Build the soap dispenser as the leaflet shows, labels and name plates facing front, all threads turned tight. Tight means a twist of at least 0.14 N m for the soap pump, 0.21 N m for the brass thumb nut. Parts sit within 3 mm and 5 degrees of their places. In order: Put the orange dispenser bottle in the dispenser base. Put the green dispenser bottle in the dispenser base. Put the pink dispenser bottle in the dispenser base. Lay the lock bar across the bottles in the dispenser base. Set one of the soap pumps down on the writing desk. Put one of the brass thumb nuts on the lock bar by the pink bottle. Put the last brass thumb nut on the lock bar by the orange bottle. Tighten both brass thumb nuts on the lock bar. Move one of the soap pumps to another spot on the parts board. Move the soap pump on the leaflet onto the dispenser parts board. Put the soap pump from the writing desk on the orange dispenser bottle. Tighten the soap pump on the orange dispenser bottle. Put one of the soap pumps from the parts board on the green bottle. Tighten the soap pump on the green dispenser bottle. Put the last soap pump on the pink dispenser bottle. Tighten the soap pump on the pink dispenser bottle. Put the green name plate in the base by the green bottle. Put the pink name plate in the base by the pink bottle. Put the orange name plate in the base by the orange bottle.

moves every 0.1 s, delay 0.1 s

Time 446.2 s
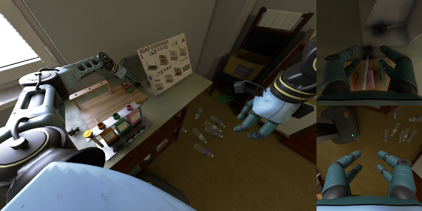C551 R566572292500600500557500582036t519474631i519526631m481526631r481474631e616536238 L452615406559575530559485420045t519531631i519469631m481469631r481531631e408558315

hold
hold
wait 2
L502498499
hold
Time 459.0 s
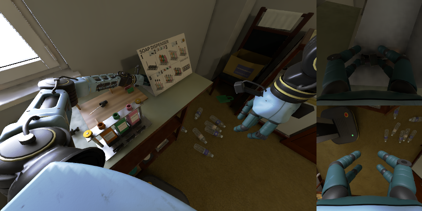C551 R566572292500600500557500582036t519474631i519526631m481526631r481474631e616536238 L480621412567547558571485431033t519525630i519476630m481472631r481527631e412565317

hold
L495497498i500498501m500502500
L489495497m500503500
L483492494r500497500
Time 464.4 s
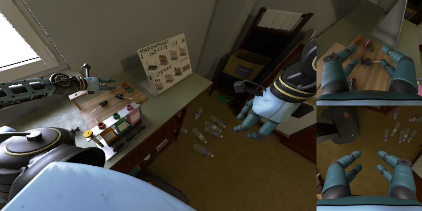C551 R566572292500600499557500582036t519474631i519526631m481526631r481474631e616536238 L428596370546555570589478459054t519535631i519465631m481464631r481535631e381536264

L500499499
hold
B500500501
B499499509
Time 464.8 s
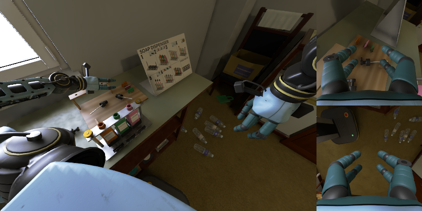C551 R566572292500600500557500582036t519474631i519526631m481526631r481474631e616536238 L428595370546554570588477459054t519535631i519465631m481464631r481535631e381536264

B499497523
B498495539
B497494553
B496493563
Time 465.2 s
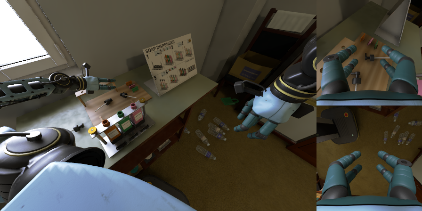C551 R566572292500600500557500582036t519474631i519526631m481526631r481474631e616536238 L428595370546554570588477459054t519535631i519465631m481464631r481535631e381536264

B497492568
B497491568
B497492564
B497493556
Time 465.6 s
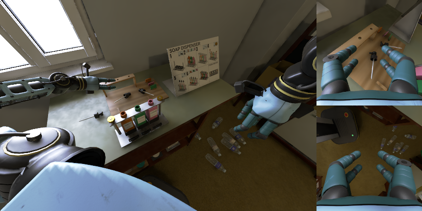C551 R566572292501600500557500582036t519474631i519526631m481526631r481474631e616536238 L428595370546554570588477459054t519535631i519465631m481464631r481535631e381536264

B497495544
B498497529
B499499513
B501500510
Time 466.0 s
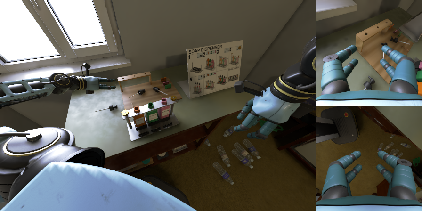C551 R566572293500600500557500582036t519474631i519526631m481526631r481474631e616536238 L428595370546554570588477459054t519535631i519465631m481464631r481535631e381536264

B502501522
B503502539
B504502552
B505502562
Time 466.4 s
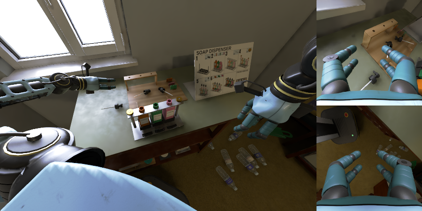C551 R566572293500600500557500582036t519474631i519526631m481526631r481474631e615536238 L427595370546554570588478459054t519535631i519465631m481464631r481535631e381536264

B505503568
B505503569
B505503565
B505502558
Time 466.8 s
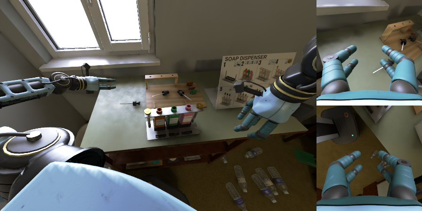C551 R566572292500600499557500582036t519474631i519526631m481526631r481474631e616536238 L428595370546554570588477459054t519535631i519465631m481464631r481535631e381536264

B504502547
B503501533
B501500516
hold
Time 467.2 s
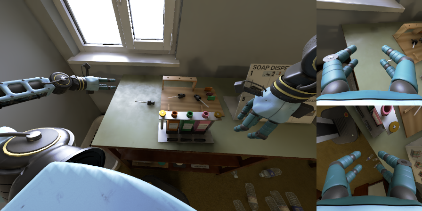C551 R566572292501600499557500582036t519474631i519526631m481526631r481474631e616536238 L428595370546554570588477459054t519535631i519465631m481464631r481535631e381536264

hold
hold
hold
hold
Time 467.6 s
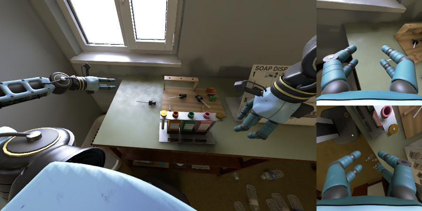C551 R566572292500600500557500582036t519474631i519526631m481526631r481474631e616536238 L428595370546554570588477459054t519535631i519465631m481464631r481535631e381536264

hold
hold
L508502497498505506500t500492500i500508500m500508500r500492500
L516506495496511512500t500488500i500512500m500512500r500488500
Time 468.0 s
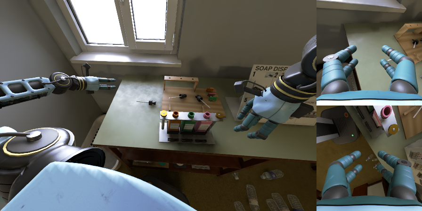C551 R566572292500600500557500582036t519474631i519526631m481526631r481474631e616536238 L428595370546555570588478459054t519535631i519465631m481464631r481535631e381536264

L527511493494519520500t500488500i500512500m500512500r500488500
L534514492493524525500t500489500i500512500m500513500r500488500
L540517490493528530500t500498500i500504499m500504499r500497500
L543518489495530533500t500495498i500509497m500509497r500492498
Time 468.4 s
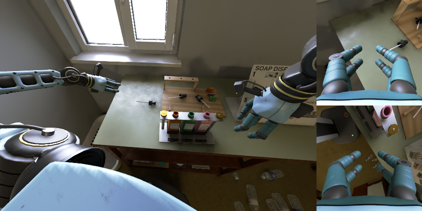C551 R566572292501600500557500582036t519474631i519526631m481526631r481474631e616536238 L437600368545571554579495439026t519520631i519478631m481478631r481522631e384530273

L544519488498531534500t500499500i500502500m500502500r500499500e509520543
L544518489502531534500t500496499i500506499m500506499r500495499
L544518489506531534500t500499501i500500501m500500501r500499501
L543518489510530533500t500499500i500502500m500503500r500497500
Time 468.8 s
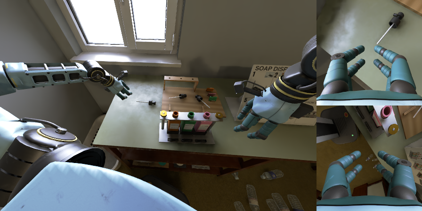C551 R566572292501600500557500582036t519474631i519526631m481526631r481474631e616536238 L453608363528589536546521414018t519518630i519483630m481483630r481518630e387535288

L539516490513527530500t500502501i500498501m500499501r500502501
L536514491513525526500t500498499i500504499m500504499r500496499
L531511492511520520500t500501500i500499500m500499500r500501500
L525509492509515515500t500497500i500504499m500504499r500496499
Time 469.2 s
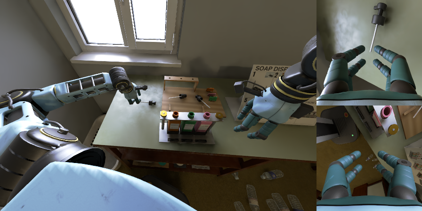C551 R566572292500600500557500582036t519474631i519526631m481526631r481474631e616536238 L466614360509590542504542409017t519517630i519484630m481485630r481516630e393564299

L515505494505509509500t500500501i500498501m500498501r500501501
Lt500500501m500498501
Lr500502501
hold
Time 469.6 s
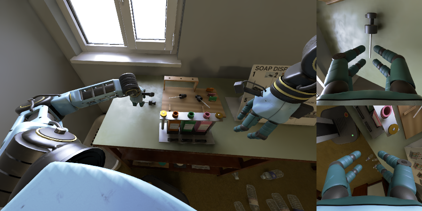C551 R566572292500600500557500582036t519474631i519526631m481526631r481474631e616536238 L471616359504588547490547412017t519517631i519483631m481484631r481517631e399574303

hold
L500506503501501500500
L500513506
L501518507
L501518507
